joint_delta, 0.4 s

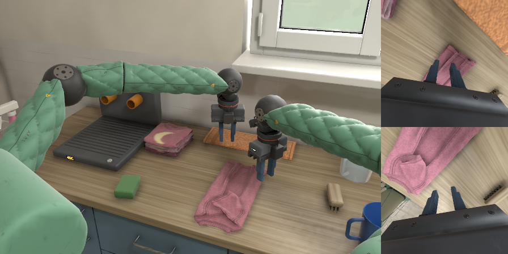R joints 121 44 -114 105 -70 83 -4, 757 -211 121, 0 0 -100, 85 -52 0, 32. L joints 116 13 -115 72 -60 81 74, 910 -37 127, 0 0 -100, 39 -92 0, 27. Torso joints 512. Camera -114 -372 744, 80 37 -47, 41 -91 -2

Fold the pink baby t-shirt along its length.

R508486477469510487651500 L505503489501508496575500
